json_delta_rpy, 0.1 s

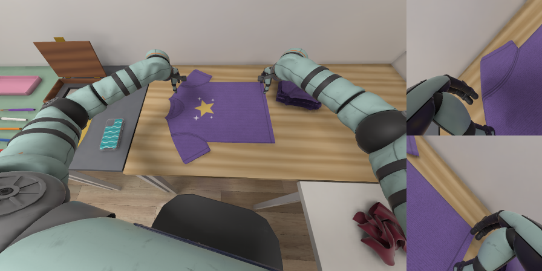R 699 -91 50, 0 0 -100, 98 21 0, 50, tips 13 8 105, 18 71 105, 4 70 105. L 620 288 50, 0 0 -100, -98 -21 0, 49, tips 13 -9 105, 18 -71 106, 4 -71 105. Base. Head 15 52. Camera 147 20 538, 45 16 -88, 25 -97 -4

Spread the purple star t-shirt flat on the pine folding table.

{"right": {"position": {"x": -0.3, "y": 0.1, "z": -2.9}}, "left": {"position": {"x": 0.2, "y": 0.3, "z": -2.9}, "grip": 0.62}}
